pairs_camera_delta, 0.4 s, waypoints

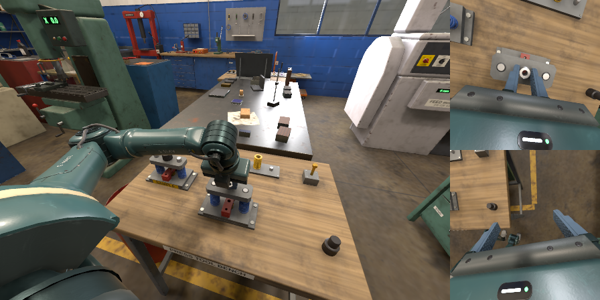R 437 140 228, 6 49 87, 99 8 -11, 110. L 13 97 492, 11 55 83, 96 16 -23, 23. Base. Camera 488, 0 -82 -58

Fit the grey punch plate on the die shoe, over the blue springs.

R: position x=-1 y=-1 z=-1 | L: position x=-1 y=+7 z=+3 rotation rx=+0.4 ry=+0.6 rz=+0.7 grip=-10 | base forward=+0 left=+0 turn_left=+0.0
